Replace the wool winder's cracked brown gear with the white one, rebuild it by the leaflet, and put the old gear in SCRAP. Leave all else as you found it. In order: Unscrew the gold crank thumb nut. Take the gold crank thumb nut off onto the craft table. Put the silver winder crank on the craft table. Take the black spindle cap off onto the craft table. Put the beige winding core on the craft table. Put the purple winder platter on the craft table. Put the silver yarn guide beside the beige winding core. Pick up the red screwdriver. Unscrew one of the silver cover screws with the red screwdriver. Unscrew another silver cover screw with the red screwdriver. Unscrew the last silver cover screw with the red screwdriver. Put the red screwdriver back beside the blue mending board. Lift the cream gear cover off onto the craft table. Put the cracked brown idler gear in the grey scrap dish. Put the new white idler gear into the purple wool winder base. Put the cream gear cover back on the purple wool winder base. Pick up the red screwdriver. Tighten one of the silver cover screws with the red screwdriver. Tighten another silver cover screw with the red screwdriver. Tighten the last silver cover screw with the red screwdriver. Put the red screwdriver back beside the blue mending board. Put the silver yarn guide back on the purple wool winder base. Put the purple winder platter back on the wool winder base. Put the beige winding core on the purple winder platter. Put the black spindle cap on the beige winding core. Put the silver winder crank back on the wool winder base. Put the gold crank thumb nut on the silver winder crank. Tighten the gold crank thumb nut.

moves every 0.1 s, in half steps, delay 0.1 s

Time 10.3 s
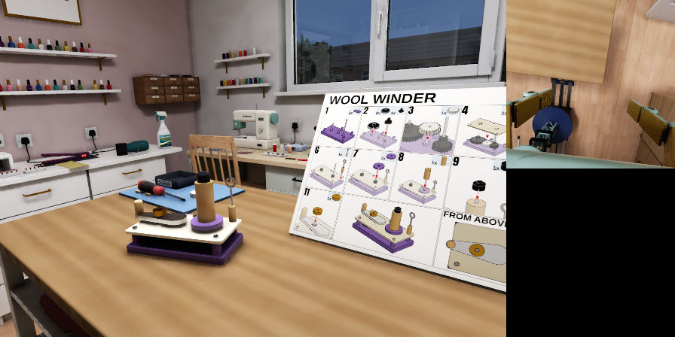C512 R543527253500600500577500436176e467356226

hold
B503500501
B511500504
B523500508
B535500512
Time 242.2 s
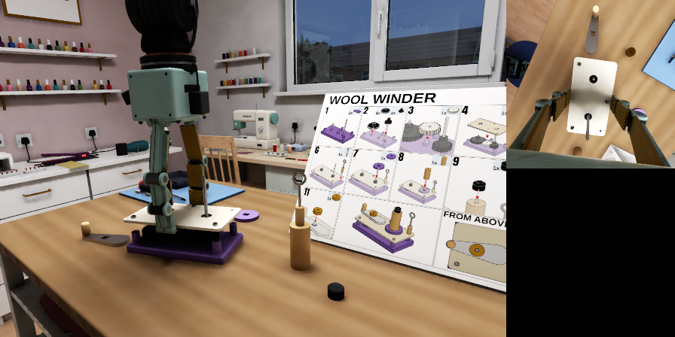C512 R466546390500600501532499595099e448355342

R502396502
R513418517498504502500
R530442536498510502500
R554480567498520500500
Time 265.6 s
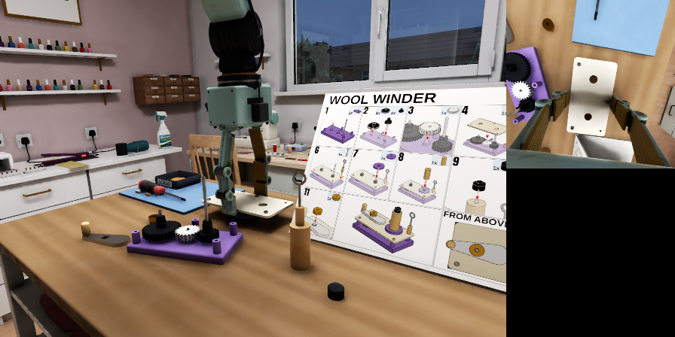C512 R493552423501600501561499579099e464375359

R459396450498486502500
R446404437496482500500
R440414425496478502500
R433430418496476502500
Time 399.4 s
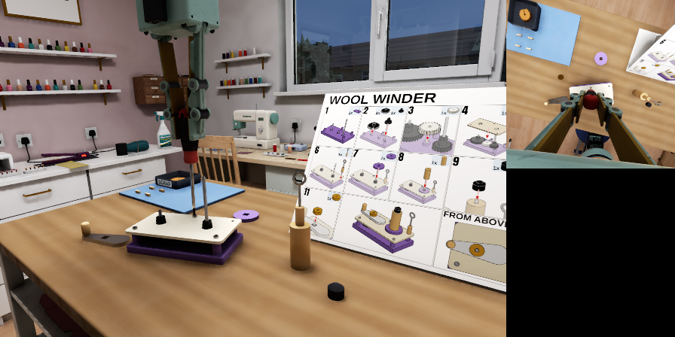C512 R469512400500600500588500453031e441341324

R498500500500418500500
R498500498500418500500
R498500498500418500500
R498500498500418500500
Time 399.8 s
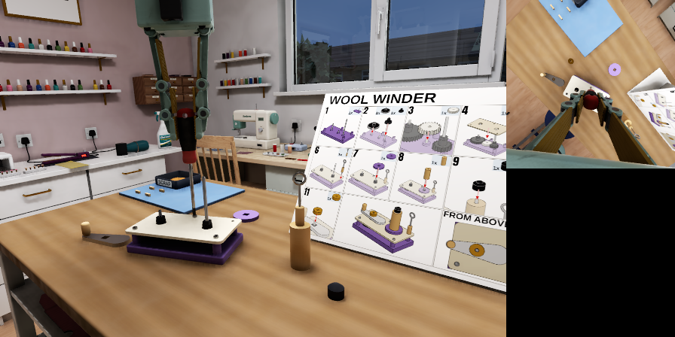C512 R468512400500600500599500512031e441341324

R498500498500418500500
R498500498500418500500
R500500498500418500500
R500498498498418500500
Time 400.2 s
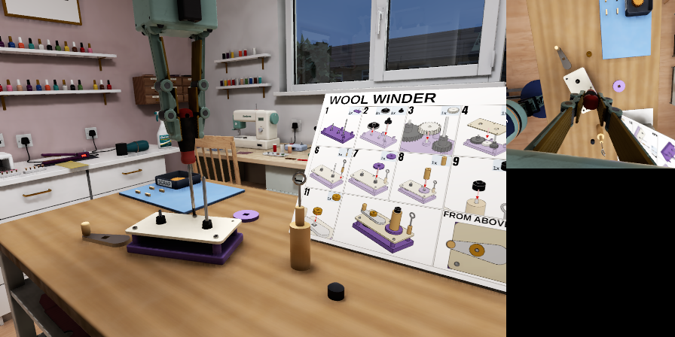C512 R468512399500600500574500567031e441341323

R500498498500418500500
R500502498500428500500
R500504498500458500500
R500506500500496500500
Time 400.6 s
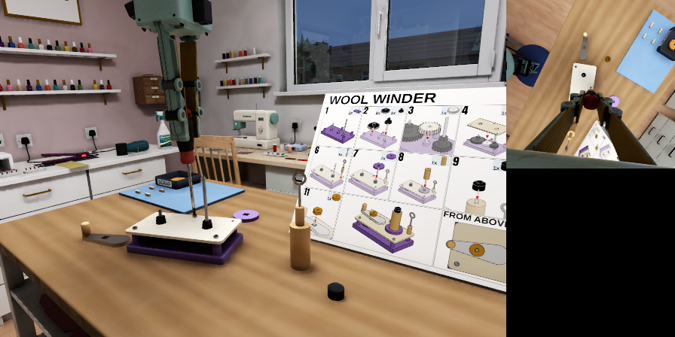C512 R468512399500600500525500597031e441341323

R500506500500540500500
R500504502500570500500
R500504502498582500500
R500504502498584500500
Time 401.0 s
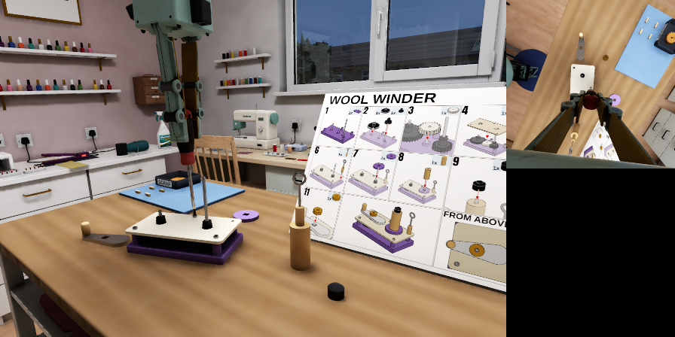C512 R468512399500600501544499590031e441341324

R500504502500584500500
R502504500500584500500
R502504502500584500500
R502504502500584500500
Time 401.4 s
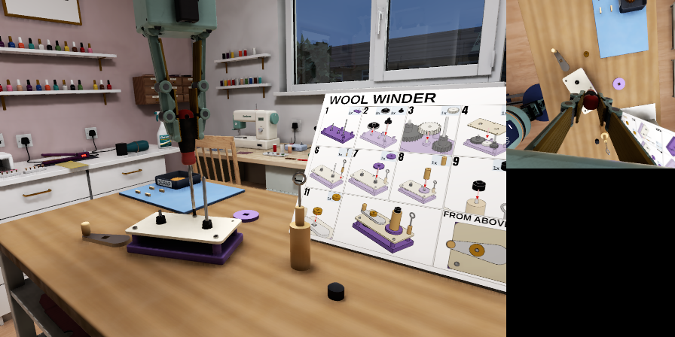C512 R468513399500600500588500548031e441341324

R502504500500584500500
R502504500500584500500
R502504500500584500500
R502504500498584500500
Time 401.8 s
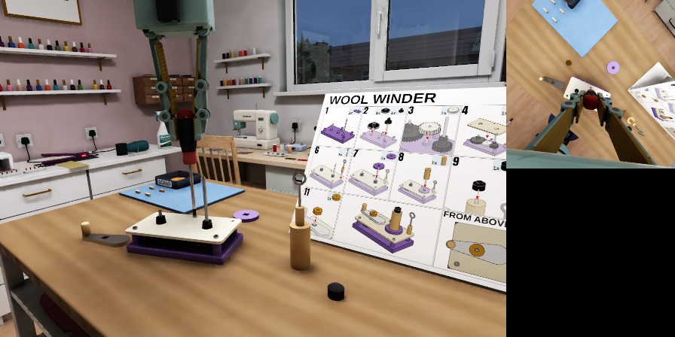C512 R469513400500600501599500489031e441341324

R502504500500584500500
R502504498500584502500
R502504498500584502500
R502504500498584500500
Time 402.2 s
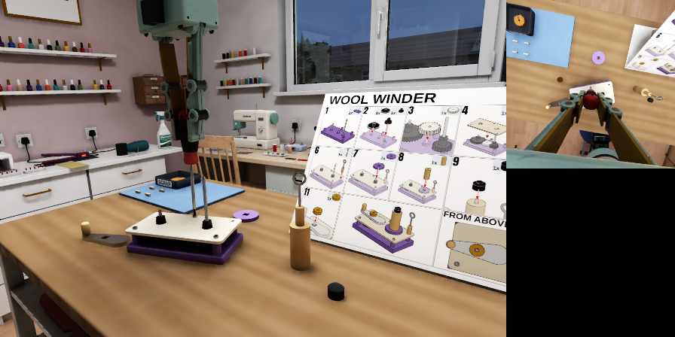C512 R469513399500600501575500434031e442341324

R502504500498584500500
R502504498500584500500
R502504496500584502500
R500504496500584500500
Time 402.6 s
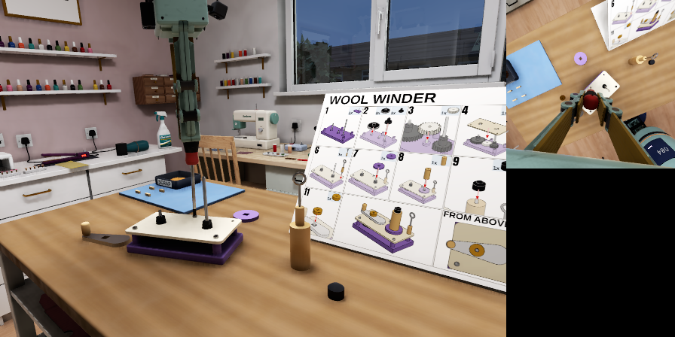C512 R469513399500600500524500403031e442341324

R500504498498584500500
R500504498498584500500
R500504498500584500500
R498504498500584500500
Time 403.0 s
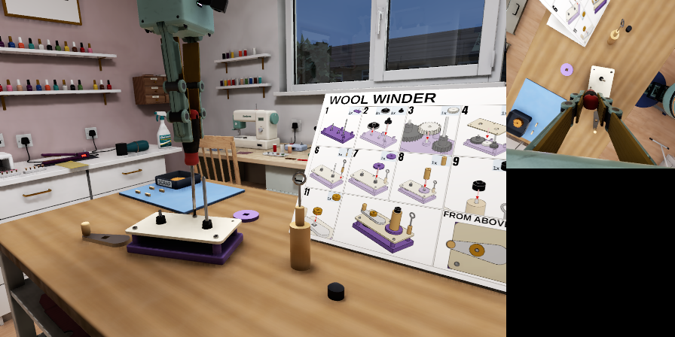C512 R470513399500600500463500407031e442341324

R498504498500584500500
R498504498500584502500
R500504498500584502500
R498504500500584502500
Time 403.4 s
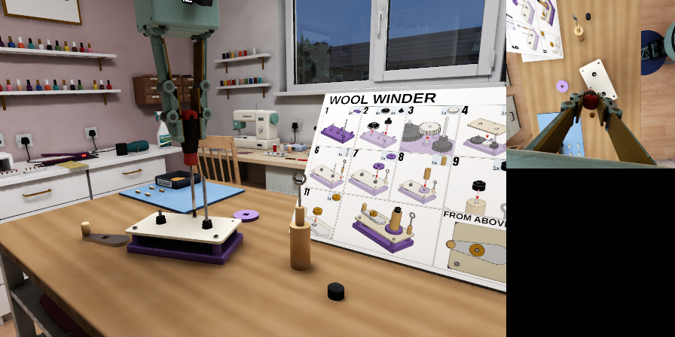C512 R469513398500600500416501445031e442341323

R498504500498584500500
R498504500500584500500
R498504498500568500500
R500504500500536502500
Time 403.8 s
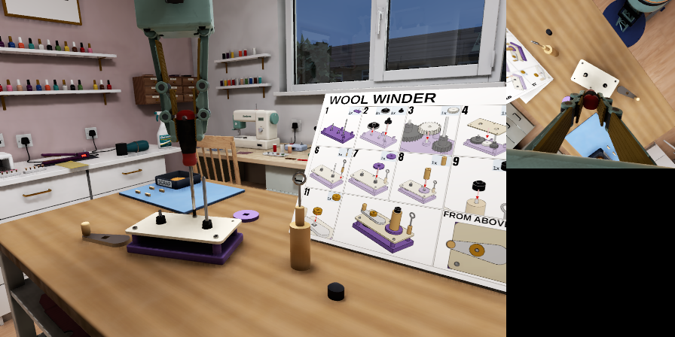C512 R469513398500600500400500503031e441341324

hold
R500504500500502500500
hold
hold
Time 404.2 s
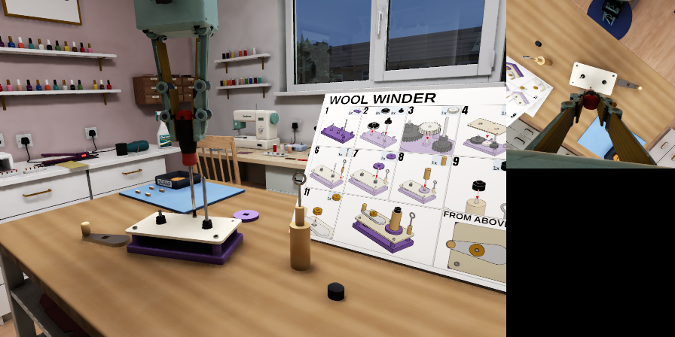C512 R469513398500600500402500519031e442341324

R500500500
R500496502500494500500
R500496500500466500500
R502496500500436500500
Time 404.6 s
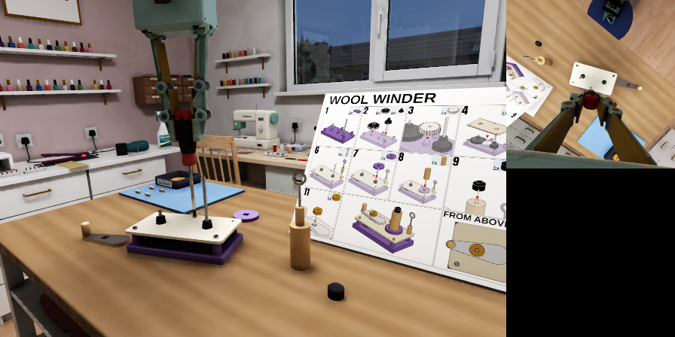C512 R469512398500600500401500517031e441341323

R502500502500422500500
R502500502500420500500
R502500502500420500500
R502500500500418500500
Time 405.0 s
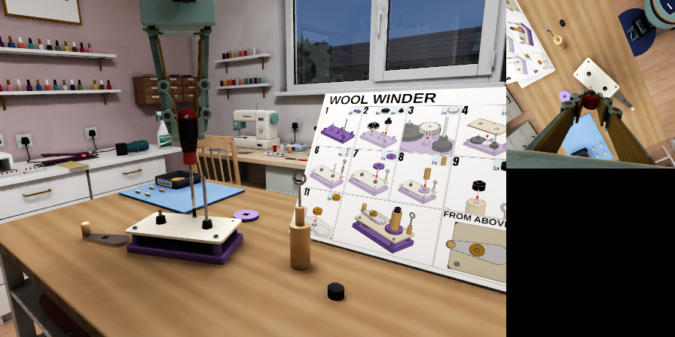C512 R469512398500600500406500465031e441341323

R500500502500418500500
R500500502500420500500
R500498502500420500500
R500500502500420500500
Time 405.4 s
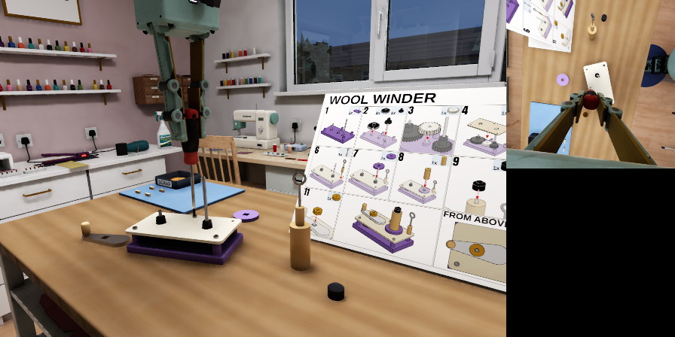C512 R469512399500600500442500418031e442341323

R500500502500418500500
R500500502500416500500
R500500502500416500500
R500500502500416500500
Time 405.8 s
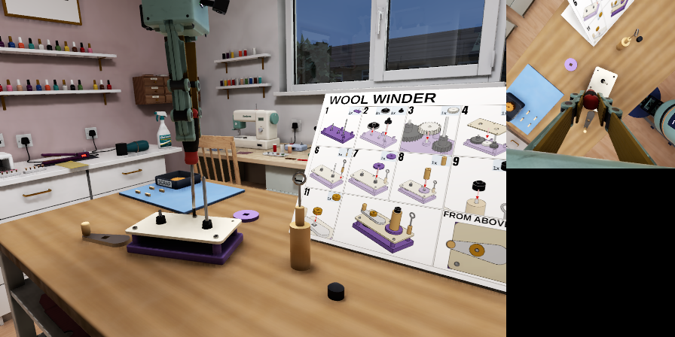C512 R469512399500600500500500400031e442341324

R498500502500416500500
R498498502500416500500
R498500502500416500500
R498500500500416500500
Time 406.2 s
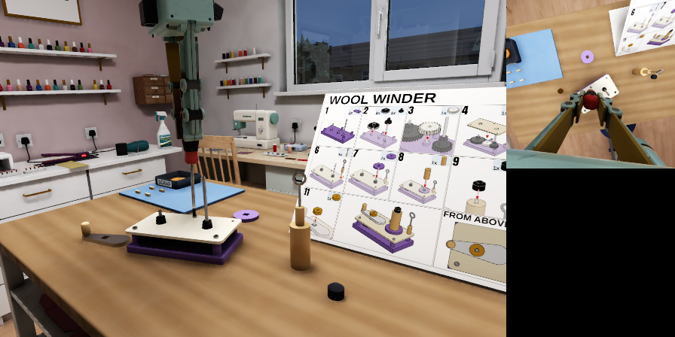C512 R469512399500600500559500419031e442341324

R498500500500416500500
R498498500500416500500
R498502500498436500500
R500506500
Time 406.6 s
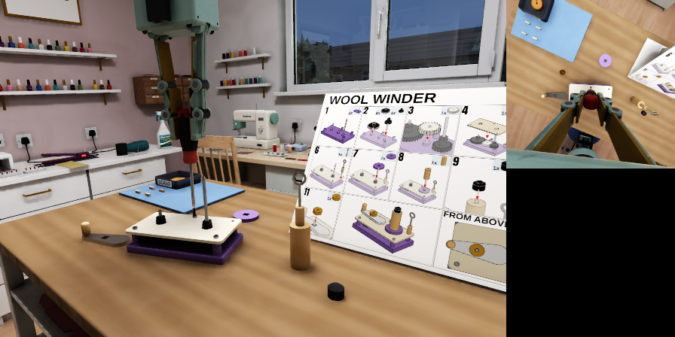C512 R469512400500600500595500469031e441341324

R500506500500516500500
R502504500500554500500
R502504500500578500500
R502504500500586500500
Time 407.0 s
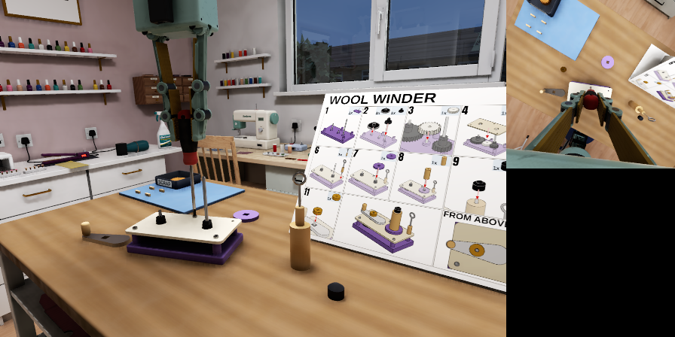C512 R469513400500600500593500464031e441341324

R502504498500586500500
R502504498500586500500
R502504498500586500500
R502504498500586500500
